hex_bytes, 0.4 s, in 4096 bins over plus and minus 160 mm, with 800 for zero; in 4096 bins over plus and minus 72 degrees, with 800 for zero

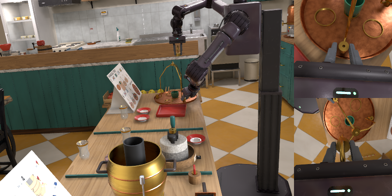R 189 324 1989, -1 100 0, -99 -1 14, 32. L 202 615 1858, -37 71 60, 85 0 53, 29. Base. Camera 651, -3 30 95, 100 10 0

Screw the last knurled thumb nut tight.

7FC7FF801800800800CD87FB8107FF8D87F472ED94800800800
